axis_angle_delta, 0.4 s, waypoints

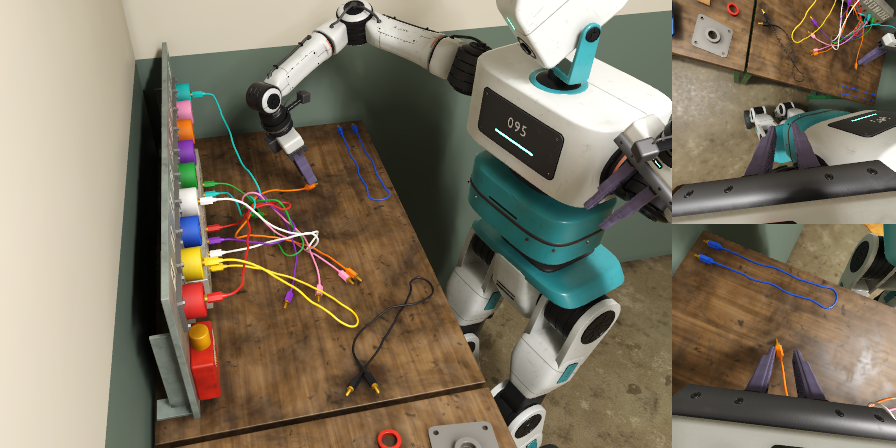R 354 -445 57, -38 1 -93, 4 100 0, 32. L 164 221 339, 3 -41 -91, 4 -91 41, 28. Base. Camera 896 660 953, -37 -66 -65, -87 49 0

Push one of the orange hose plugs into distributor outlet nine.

right position: -0.6 -0.8 -3.3; rotation: 0.00 0.00 1.00 6.2
left gripper: 2.9
base: 0.0 0.0 0.0
